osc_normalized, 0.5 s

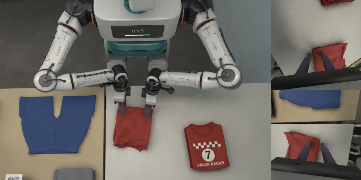R 368 -78 25, 38 2 -92, -92 12 -38, 45. L 382 45 24, 36 -11 -93, 92 -9 37, 45. Base. Camera 649 -10 1246, -29 0 -96, 1 100 -1

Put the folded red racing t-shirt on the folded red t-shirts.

[0.014, 0.001, 0.006, 0.007, 0.095, 0.004, 0.46, 0.007, -0.002, 0.006, 0.013, 0.089, -0.005, 0.47, 0.000, 0.000, 0.000]
